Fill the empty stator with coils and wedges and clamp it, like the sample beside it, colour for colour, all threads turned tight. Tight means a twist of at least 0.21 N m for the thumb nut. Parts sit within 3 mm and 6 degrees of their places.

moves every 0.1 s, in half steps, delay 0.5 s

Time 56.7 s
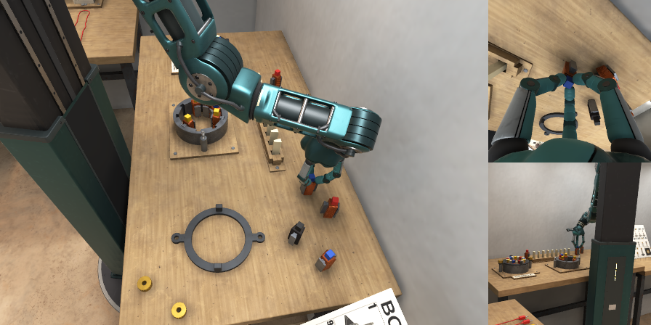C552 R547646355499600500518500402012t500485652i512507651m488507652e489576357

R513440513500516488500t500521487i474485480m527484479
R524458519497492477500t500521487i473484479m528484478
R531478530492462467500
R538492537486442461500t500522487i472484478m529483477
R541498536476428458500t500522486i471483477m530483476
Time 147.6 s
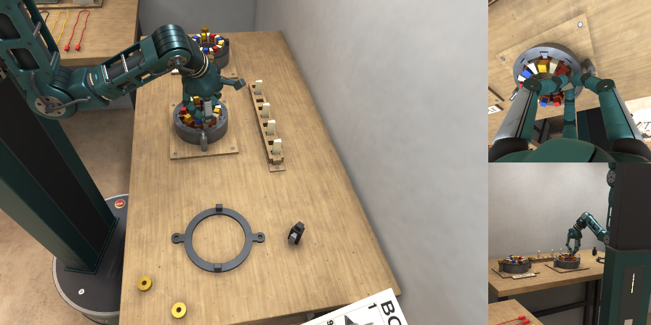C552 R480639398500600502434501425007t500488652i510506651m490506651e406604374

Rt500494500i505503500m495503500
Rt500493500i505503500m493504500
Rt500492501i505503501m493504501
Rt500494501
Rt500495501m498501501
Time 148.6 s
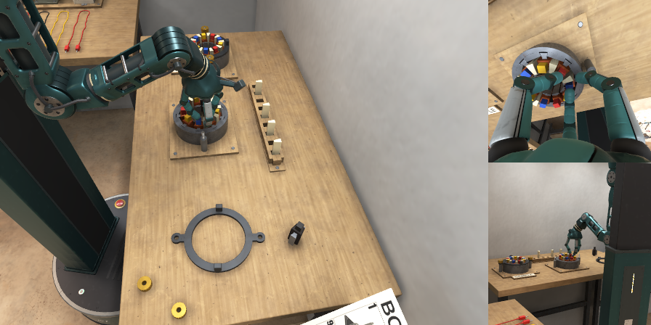C552 R480640398500600502434501425027t500477652i518510652m482511652e406604374

Rm499501501
Rt500501500
R500494500t500502500
R500484500
R500478500
R500478500t500501499m501500499
R509484501500494500500
R521492501500484500500
R538496502500470500500
R555494502500456500500
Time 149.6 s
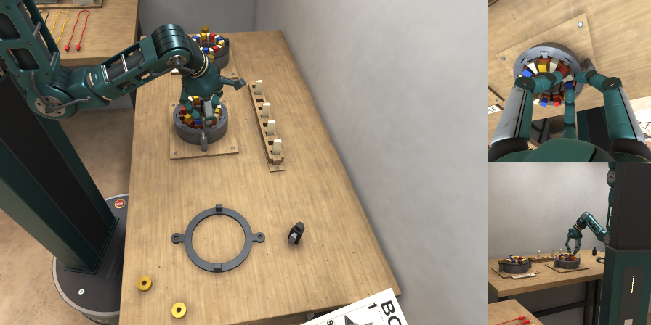C552 R480637398500600502434502425026t500478653i518510652m481511653e407604374

R577494504500440500500
R593494504498426499500
R602496505498416499500
R604498506498412499500
R599502506500418500500
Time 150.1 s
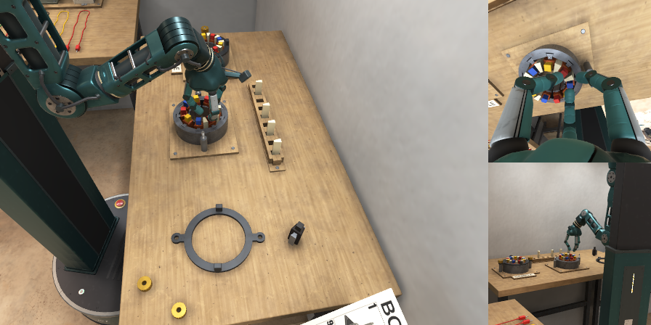C552 R485634398500600502447501415025t500479652i518510652m482511652e418603375

R590506505501424498500
R574506505499438497500
R554506504499452497500
R533504503500468500500
R518504501500480500500
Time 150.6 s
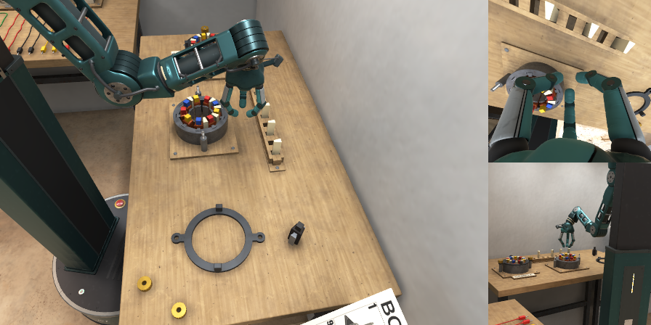C552 R510634400499600500514500401025t500479652i518510652m482511652e452590377

R507502500
R503500499
hold
R500500500500500500500
hold
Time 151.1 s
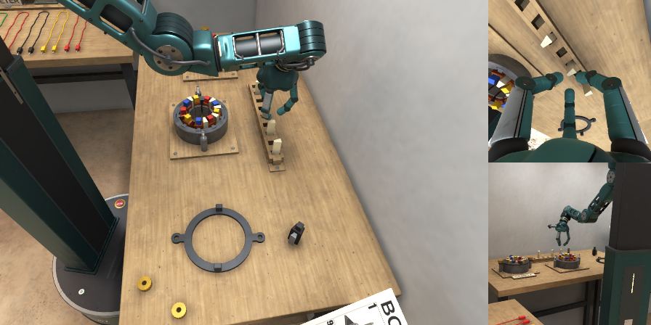C552 R525635401500600500556500417025t500479652i518510652m482511652e470575380

hold
R500506500500498500500
R499514497500494500500
R499522497500490500500
R500530500500488500500
R500536500500490500500
R500534500t500502500i498499500m501499500
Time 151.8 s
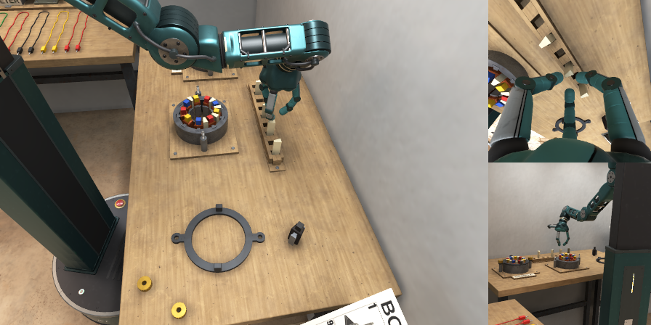C552 R526635401500600500559500419025t500479652i518510652m482511652e471575380

R500526500t500504500i496498500m506496500
R500516500m508495500
R500508500t500504500i496498500m504498500
Rt500504500i496498500m504498500
Rt500504500i496498500
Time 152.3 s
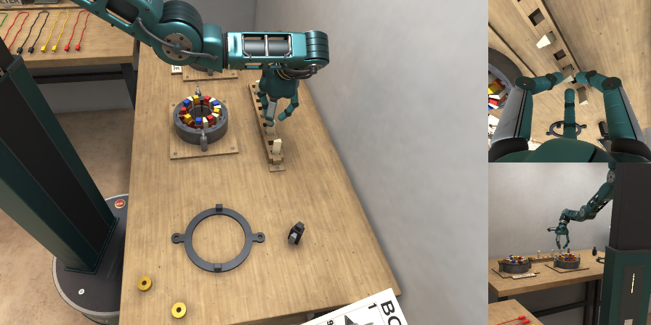C552 R526642400500600500565500424025t500479652i518510652m482511652e473572381

Rt500501500i499500500m501500500
R500498500t500507497i490494495m510494495
R500486500t500513492i482490488m518490488
R500470500500502500500
R500450500500512500500t500512494i485491490m516491490
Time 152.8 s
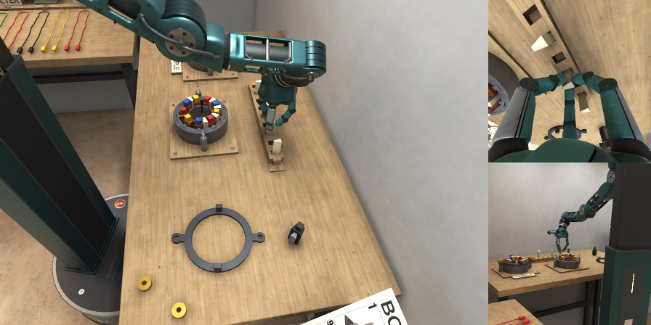C552 R526646400500600500565500424013t500485652i513507653m488507652e474571381

R500436500500526500500t500513494i484491490m517490489
R503428499501538498500t500516492i480489487m520488486
R505432503503540495500t500518490i478487484m523487483
R515446509504518489500t500519488i476486482m524486481
R527464516505492480500t500518489i477487483m524486482
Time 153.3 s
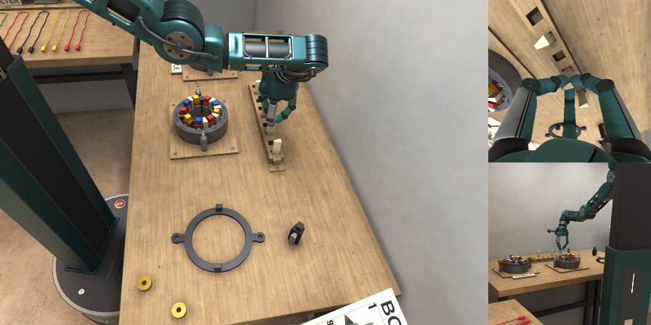C552 R526640401500600500562500422007t500487651i510506651m490506651e472573380

R539482524502464469500i478487484m523486483
R546496528497444458500
R547502526490432454500
R543502521482426452500
R536500514475424452500
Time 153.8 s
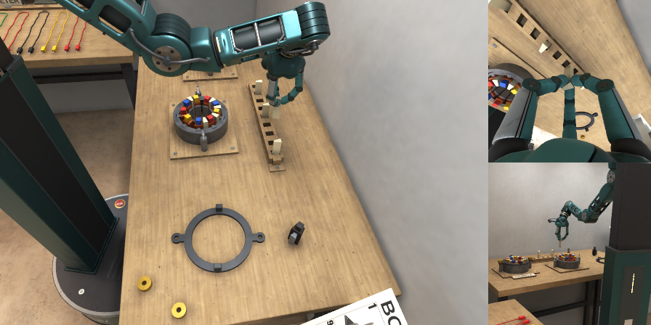C552 R529624402509600503546498411006t500488651i509505651m491505651e468578379

R527500509468422455500
R520498502463422461500
R512496500460422466500
R503494495455422473500
R493494489449420481500
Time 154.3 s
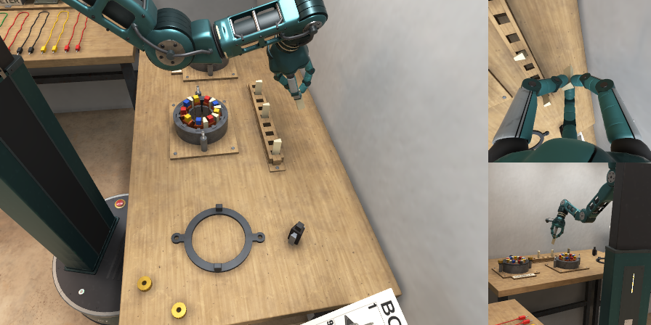C552 R542624408544589509581464454006t500488651i509505651m491505651e467578384

R481494481444422488500
R469496477442424496500
R457494474440424503500
R444494473440424511500
R431496475442428519500
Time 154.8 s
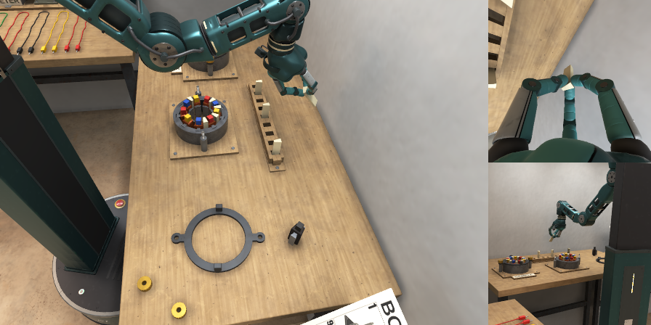C552 R545622407559579516572439533006t500488651i509505651m491505651e461582388

R421498480445430525500
R406500490454428531500
R393502496462426536500
R377504499472422539500m523485483
R370506499479420539500m523485483
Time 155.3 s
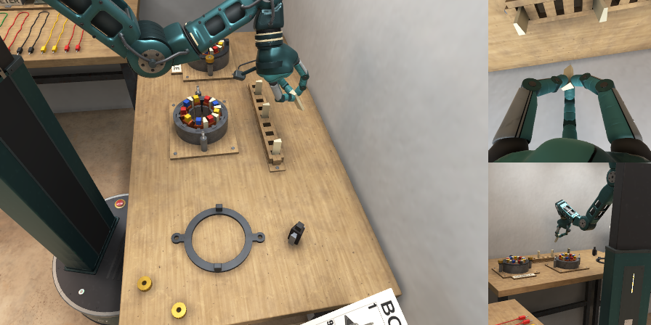C552 R532621401546588509527476593006t500488651i509505651m491505651e452589391

R374506497488416535500m523485483
R385506494494412529500m523485483
R405506492497408517500i479487485m523485483
R426506491498406508500m522485483
R438504491499406502500m522485483
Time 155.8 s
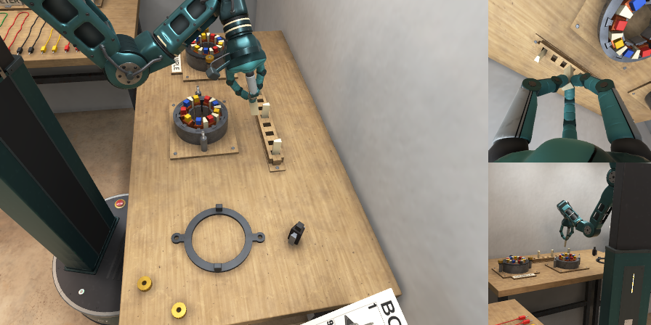C552 R502622399514599500462505592006t500488651i509505651m491505651e436597389

R445504490500412500500m522485483
R456504492500426500500m522485483
R468504495500440500500m522485483
R480502498502460501500m522485483
R489502498502476501500m522485483
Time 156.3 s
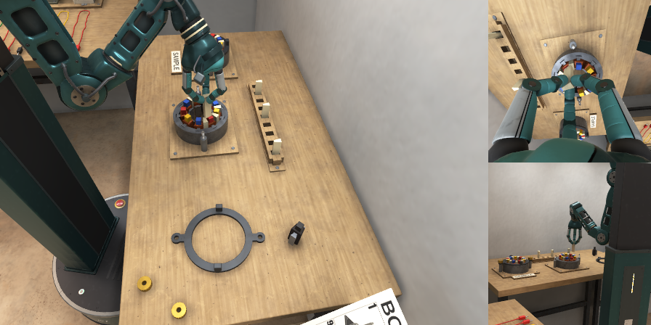C552 R478623397500600500406500533006t500488651i509505651m490505651e414603378

R496500500500488500500m522485483
Rm522485483
R500500500m522485483
Rm522485483
Ri479487485m522485483
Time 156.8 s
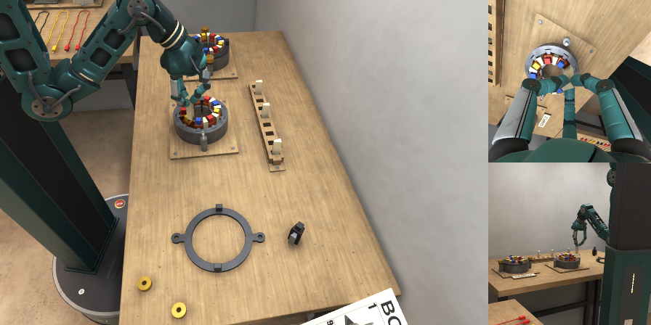C552 R470624396500600500401500486006t500488651i509505651m490505651e402604372

Ri479487485m522485483
Ri479487485m522485483
Ri479487485m522485483
Ri479487485m522485483
R500508500i479487485m522484483
R500516500502498501500i479487485m522484483
R498526499502496501500i479487485m522484483
R498532499503496499500i479487485m522484483
R498530499i479487485m522484483
R500522500i479487485m522484483
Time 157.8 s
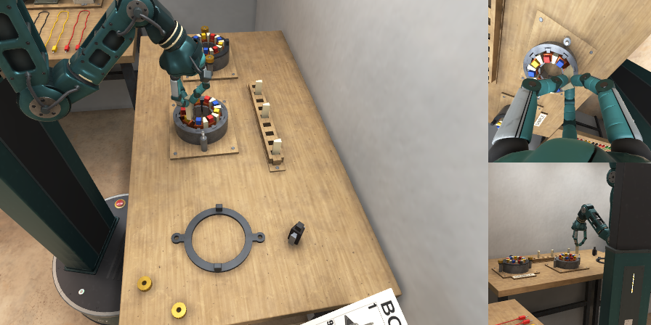C552 R470624396500600500401500484006t500488651i509505651m490505651e402604372

R501512503i479487485m522484483
R503504507i479487485m522484483
R504500509i479487485m522484483
R504500512i479487485m522484482
R503500511i479487485m522484482
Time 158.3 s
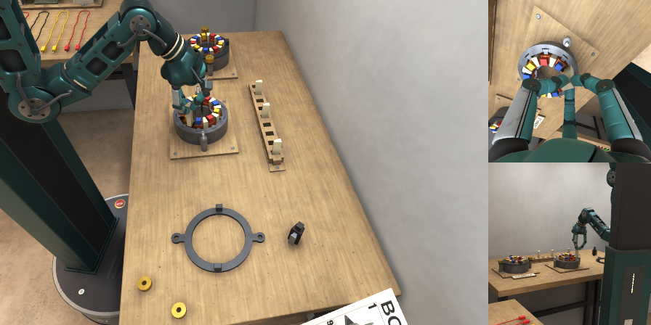C552 R470631396500600502402500482006t500488651i509505651m491505651e397603370

R502500508i479487485m522484482
R502504504i479487485m522484482
R502510501i479487485m522484482
R499516497i479487485m522484482
R499520497i479487485m522484482
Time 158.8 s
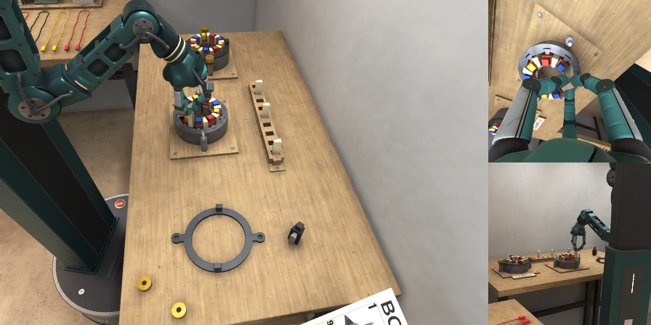C552 R470632398500600502402500482006t500488651i509505651m491505651e398603371

R499524497499500502500i479487485m522484482
R499524497i479487485m522484482
R499520497i479487485m522484482
R500514500498500499500t500514492i484490489m517487487
Rt500505498i494496497m506495497
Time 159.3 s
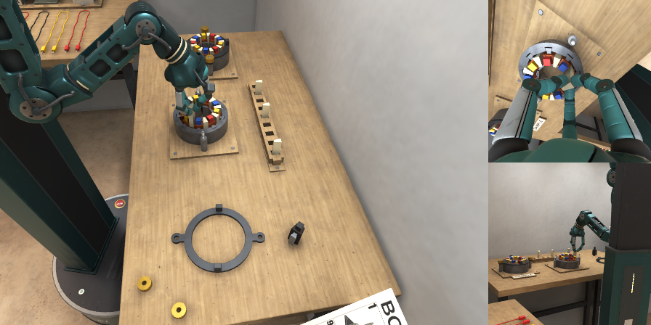C552 R471635398500600502402500482006t500488651i509505651m491505651e397603370

R500502500t500499500i501500500m499500500
Rt500499500
Rt500498499i501501499m499501499
Rt500498499i502501499m499501499
Rt500495500i505503500m495503500
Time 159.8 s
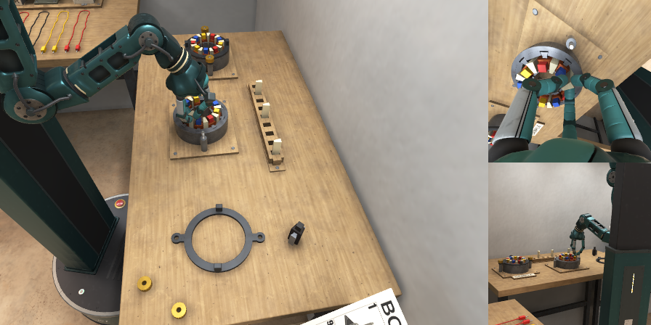C552 R470640398499600500402500481006t500488651i510506651m490506651e396603369

Rt500494501i506504501m493504501
Rt500496501m494503501
Rt500498501
Rt500499501i502501501
Rt500499501
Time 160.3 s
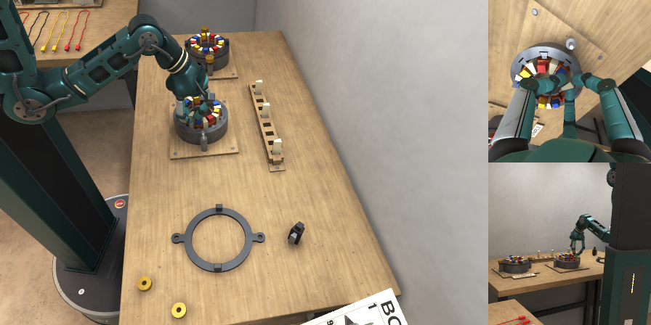C552 R471640398500600500402500482012t500484651i512507651m488507651e396603369

Rt500498501
hold
hold
R500490500
R500480500t500498501
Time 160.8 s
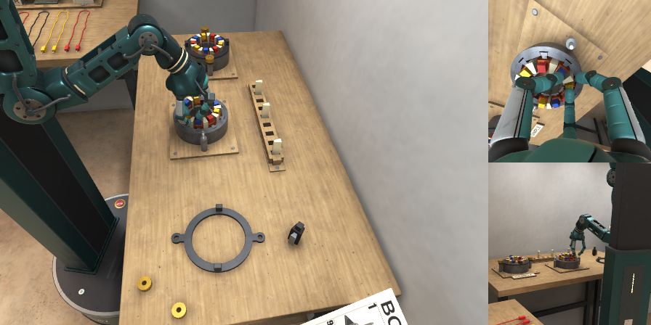C552 R470640398500600500402500482024t500480652i518510652m482510652e396603369

R502476501t500499500
R502480504t500500499
R510488511
R523494521500498500500t500501500
R540494538
R557492557500496500500
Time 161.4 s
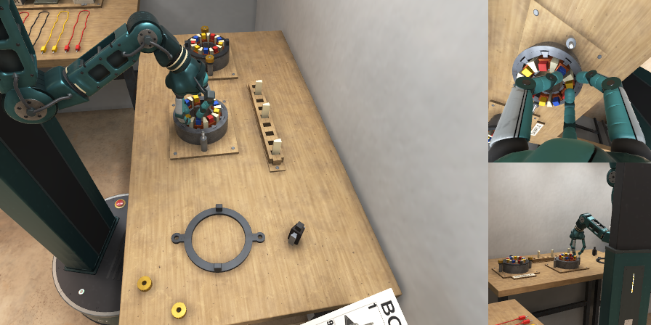C552 R470637398500600500402500482026t500478653i518511653m482510652e397603370

R579492575
R592492588
R597494595
R597498595500502500500
R596502593501504498500
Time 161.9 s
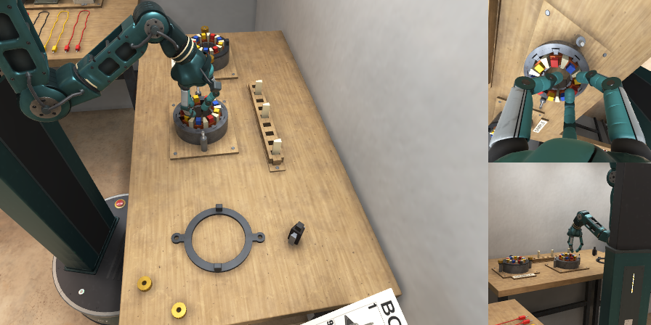C552 R477634404500600500402500481026t500479653i518511653m482511652e408604375

R592506588501506498500
R579508575
R563508561501504498500
R543506542
R525504524
